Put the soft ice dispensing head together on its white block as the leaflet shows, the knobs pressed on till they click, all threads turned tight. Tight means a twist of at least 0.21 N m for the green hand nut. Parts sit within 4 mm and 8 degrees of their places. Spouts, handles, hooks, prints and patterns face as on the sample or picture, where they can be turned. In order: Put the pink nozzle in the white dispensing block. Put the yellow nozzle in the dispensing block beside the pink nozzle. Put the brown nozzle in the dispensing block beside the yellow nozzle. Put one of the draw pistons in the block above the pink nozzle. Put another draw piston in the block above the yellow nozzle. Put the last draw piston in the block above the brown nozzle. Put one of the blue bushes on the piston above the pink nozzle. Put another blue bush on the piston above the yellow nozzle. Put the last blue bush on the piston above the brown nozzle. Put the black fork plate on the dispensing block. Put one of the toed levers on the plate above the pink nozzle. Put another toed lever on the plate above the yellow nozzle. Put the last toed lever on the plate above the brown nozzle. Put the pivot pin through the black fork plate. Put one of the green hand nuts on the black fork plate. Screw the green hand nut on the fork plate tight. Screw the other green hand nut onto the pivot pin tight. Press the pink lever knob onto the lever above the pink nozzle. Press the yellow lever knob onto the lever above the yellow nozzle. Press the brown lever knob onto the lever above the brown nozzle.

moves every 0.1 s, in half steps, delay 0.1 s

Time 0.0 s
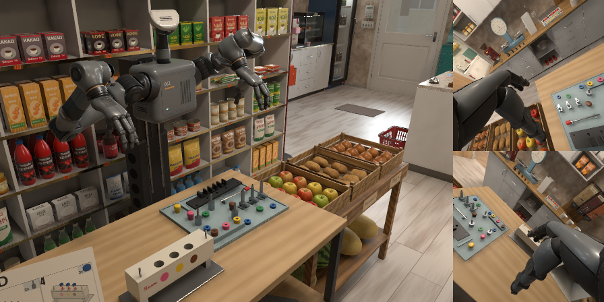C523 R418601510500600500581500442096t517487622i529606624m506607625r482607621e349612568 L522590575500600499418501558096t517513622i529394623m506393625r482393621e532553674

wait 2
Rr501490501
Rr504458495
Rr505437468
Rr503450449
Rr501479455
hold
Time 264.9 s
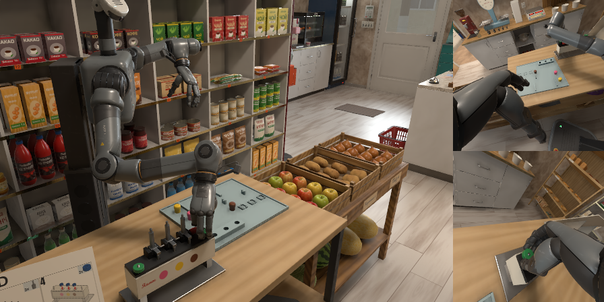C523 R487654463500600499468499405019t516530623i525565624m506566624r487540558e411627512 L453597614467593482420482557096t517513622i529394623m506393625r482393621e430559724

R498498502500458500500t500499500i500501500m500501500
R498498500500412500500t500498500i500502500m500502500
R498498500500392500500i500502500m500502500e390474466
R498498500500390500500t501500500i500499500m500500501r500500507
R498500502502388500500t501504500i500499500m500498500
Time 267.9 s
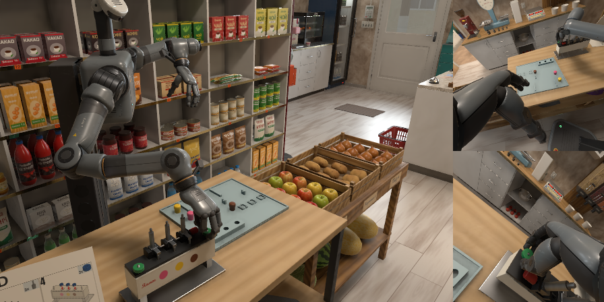C523 R486654463500600500560500420019t517530623i525566624m506565624r487541560e387621505 L453597614467593482420482557096t517513622i529394623m506393625r482393621e430559724

R502498498498612500500e597534526
R502498498498614502500
R500498500500606502500t503516495i500494498m500493497r500501499
R500498500500566500500t501506498i500498499m500498499r500500501
R500498502498518500500t500499500i500501500m500501500
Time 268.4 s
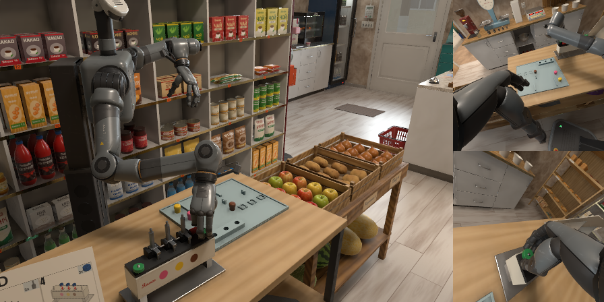C523 R487654463499600499466499406020t515530623i525566624m506567624r487542558e411627512 L454597614467593482420482557096t517513622i529394623m506393625r482393621e430559724

R496498499500460500500t500498500i500501500e455492482
R498500500500414500500t501498500i500502500m500501500
R498500500500392500500t500499500m500501500
R498498500500386500500t501500501i500499501m500498501r500499508e394464468
R500498502500386500500t501499501i500497501m500496501
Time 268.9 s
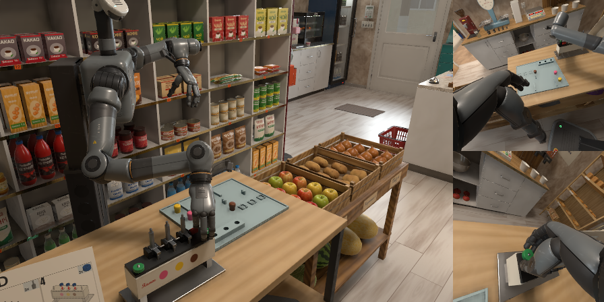C523 R487654463499600499527499404025t516526623i525568624m506568624r487541559e391622506 L453597614467593482420482557096t517513622i529394623m506393625r482393621e430559724

R500498502500396500500t501500500i500496500m500496500
R500498500500434498500t501507499i500498500m500498499
R502498500500484498500t501515496i500495498m500494497r500500498
R502498500500542498500t502521494i499491497m500492496r500500497
R502498500500588498500t501518495i499492498m500493497r500500497e553538522
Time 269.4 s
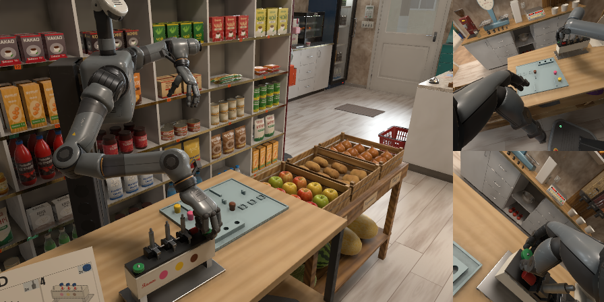C523 R486654462499600499573500431020t517528623i525566624m506565624r487541565e383618504 L453597614467593482420482557096t517513622i529394623m506393625r482393621e430559724

R502498500500608500500t502519494i499492497m500492497r500500497
R502498500500612500500t503521493i499490497m500491496r500500497
R502498500498614500500t504522493m500490496r500500497
R502498500498608500500t503516495i499493498m500492497e611516528
R502498500498566502500t501506498i500498499m500497499r500500501
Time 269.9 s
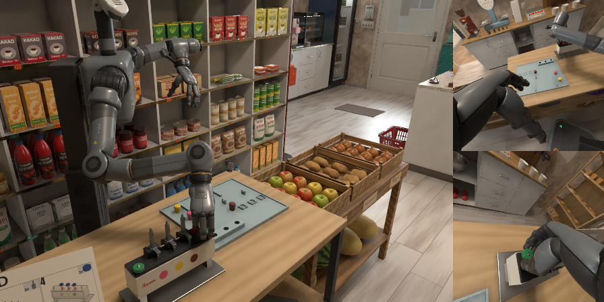C523 R487654463500600499483499401019t515530623i525565624m506565624r487541560e408627511 L453597614467593482420482557096t517513622i529394623m506393625r482393621e430559724

R500498500500516502500t500499500i500501500m500501500r500500502
R498498500500460500500t500498500i500501500m500501500
R498498500500414500500t500498500i500502500m500501500
R498498502500394500500t500498500i500502500m500502500
R498498502500390500500t502500500i500498500m500500501r500500505e396464469
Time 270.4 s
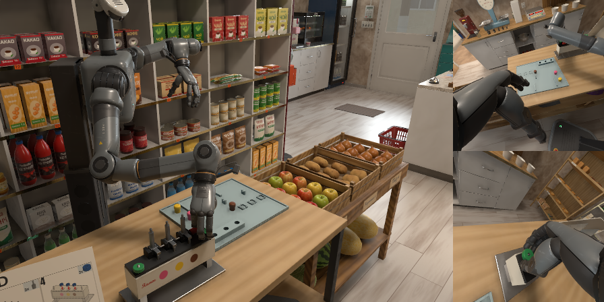C523 R487654463499600499507499400025t515526623i525568624m506567624r487541562e396625508 L453597614467593482420482557096t517513622i529394623m506393625r482393621e430559724

R500498500500388500500t502504500i500499500m500498500
R500498500500396498500t502513497i500495499m500493498r500500501
R500498500500436498500t502521494i499491498m500490496r500500497
R500498498500476498500t502522493i499491498m500490496
Ri499491497m500489495r500500497
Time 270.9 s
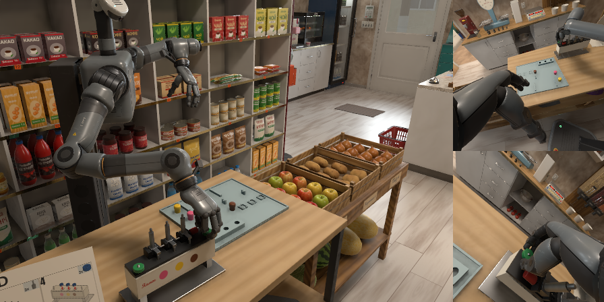C523 R486654463499600499577500436019t517530623i525565624m506566624r487540564e381616502 L453597614467593482420482557096t517513622i529394623m506393625r482393621e430559724

Rt501519494i499492498m500490496r500500497
R502498498500510500500t501522493i499491498m500490496
R502500498502548500500r500500497
R502500498500588500500i499492497e553538520
R500500498500608500500r500501497
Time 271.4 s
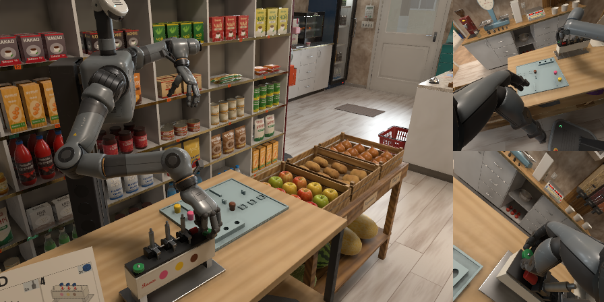C523 R486654463499600500561500421019t516530623i525564624m506565624r487541560e387620505 L453597614467593482420482557096t517513622i529394623m506393625r482393621e430559724

R500500498498614500500t503520493
R500500498498614500500
R500498500498608502500t502516495i500494498m500492497r500501499e610516530
R498498500500568502500t500506499i500498500m500497499r500500501
R498498500500516502500t500499500i500501500m500501500
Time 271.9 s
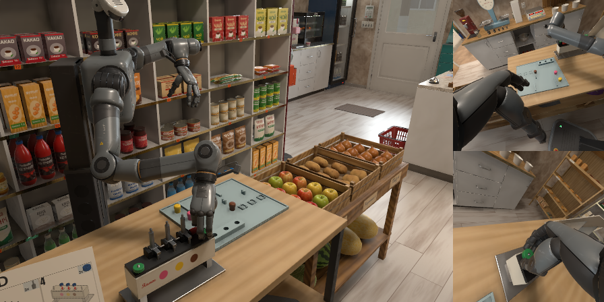C523 R487654463499600499468499405019t516530623i525565624m506566625r487542557e411627512 L453597614467593482420482557096t517513622i529394623m506393625r482393621e430559724

R498498502500458500500t500499500r500499501
R496500501500414500500t500498500i500502500m500501500
R496500499500394500500t500498500i500502500m500502500e392474468
R498500500500388500500t501504499i500500501m500498499r500499508
R500498500500388498500t502513497i500495499m500493498r500499506
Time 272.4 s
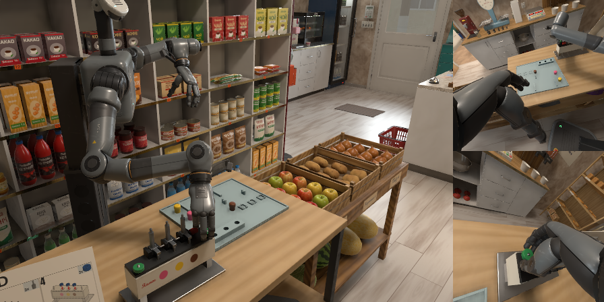C523 R486654463499600499537499407025t516527623i525568624m506568624r487540560e391622506 L453597614467593482420482557096t517513622i529394623m506393625r482393621e430559724

R500498500500396498500t502521494i499491498m500489497r500501502
R500496500500436498500t502523492i499490497m500490496r500500497
R502498498500486498500m500490496r500500497
R502498498500542498500t501519494i499492498m500491497r500500497e521516508
R502498498500586500500t501516495i500494498m500493497r500500497
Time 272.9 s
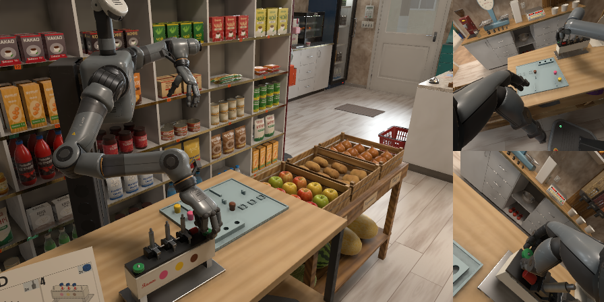C523 R486654463499600499573500431019t517530623i525566624m506565624r487540561e383617503 L453597614467593482420482557096t517513622i529394623m506393625r482393621e430559724

R502498498500608500500t502518494i499493498m500491497r500501497
R502498498500614500500t503521493i499492498m500490496
R502498498498614500500t503522493i499491498e611528528
R500498500498606500500t502517495i500493498m500492497r500501499
R500498500500568502500t501506498i500498499m500497499r500500501
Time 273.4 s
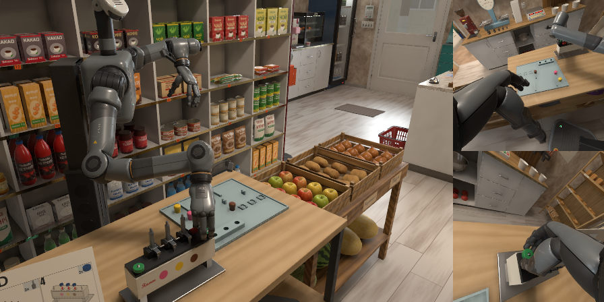C523 R487654463500600499484499401019t516530623i525566624m506566624r487541557e408627511 L453597614467593482420482557096t517513622i529394623m506393625r482393621e430559724

R500498500500518502500t500499500i500501500m500501500r500499501
R498498500500458500500t500498500i500501500m500501500
R496498499500412500500t501498500i500502500m500501500e408484469
R496498501500394500500t500499500m500501500
R498500502500390500500i500499500m500497500r500499508
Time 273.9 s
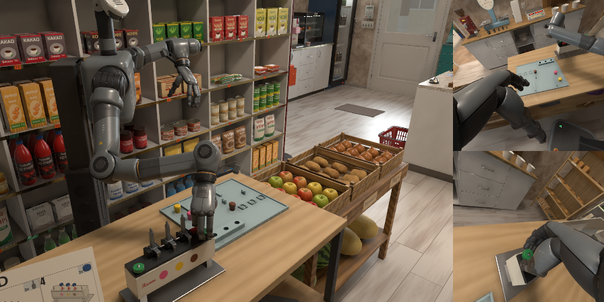C523 R487654463499600499506499400025t517527623i525568624m506568624r487541558e396624507 L453597614467593482420482557096t517513622i529394623m506393625r482393621e430559724

R500500500500386500500t500499500i500497500m500496500e406454471
R500500500500394498500
R500498500500434498500t501503500i500501500m500499500
R500498500500486498500t501512497i500497499m500495498r500501499
R502498500502542498500t502520494i499492497m500491496r500500497
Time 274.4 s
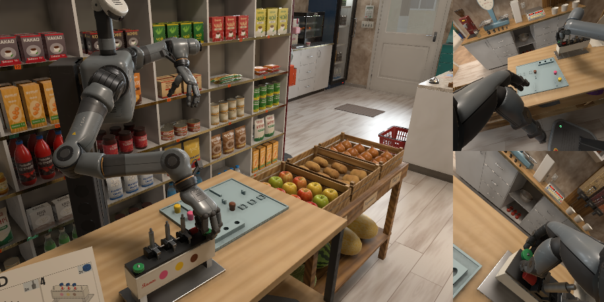C523 R486654462499600498576500435023t517527623i525567624m506565625r487540566e381615502 L453597614467593482420482557096t517513622i529394623m506393625r482393621e430559724

R502500500500586500500t501516496i499493499m500493497
R502500500500608500500t502516496i499493499m500492497r500500497e579544525
R502498500498614500500t503518494i499493498r500500497
R502500500498614500500t503520493i499491497m500490496r500500497
R502498500500606502500t503515496i500494498m500492497
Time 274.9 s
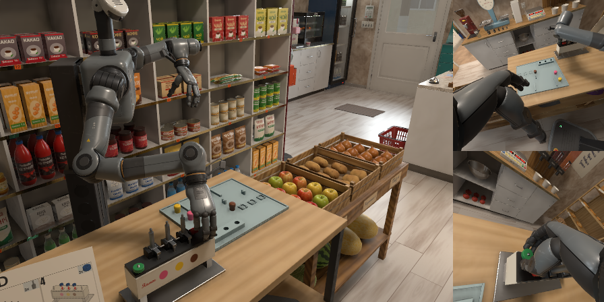C523 R486654463500600499503499400019t516529623i525565624m506565624r487540561e402626509 L453597614467593482420482557096t517513622i529394623m506393625r482393621e430559724

R502498500500566502500t501505499i500498500m500497499r500500501
R500498502500516502500t500499500i500501500m500501500r500500502e516496499
R500498502500458500500t500498500i500501500m500501500
R498500500500414500500t500498500i500502500m500501500
R498500500500394500500t500498500m500501500e392474468
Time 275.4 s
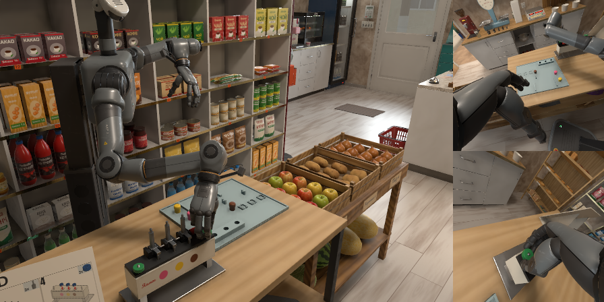C523 R487654463499600499487499401024t515527623i525567624m506567625r487540562e401625509 L453597614467593482420482557096t517513622i529394623m506393625r482393621e430559724

R500498500500390500500t501500501i500499501m500499500r500500505
R500498500500388498500t502503500i500499500m500498499
R500498500500396498500t502512498i500495499m500494498r500501501
R498498500500436498500t502521494i499491497m500490496r500500497
R500498498500476498500t501522493i499491497m500490496r500500497
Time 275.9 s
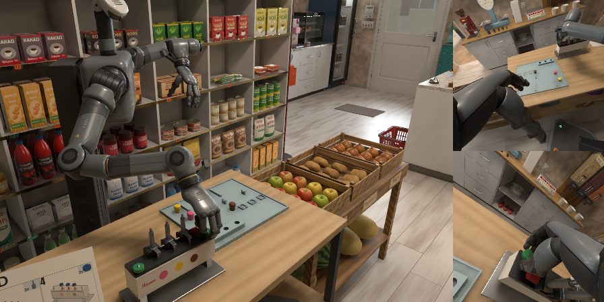C523 R486654463499600499574500433021t517529623i525566624m506566624r487540565e381616502 L453597614467593482420482557096t517513622i529394623m506393625r482393621e430559724

Rt501518494i499492498m500490497r500500497
Rt501520493i499492498m500489496r500500497
R502498498500508500500t501522493i499492498
R500498498500546500500r500500497e525518509
R500500498500590500500
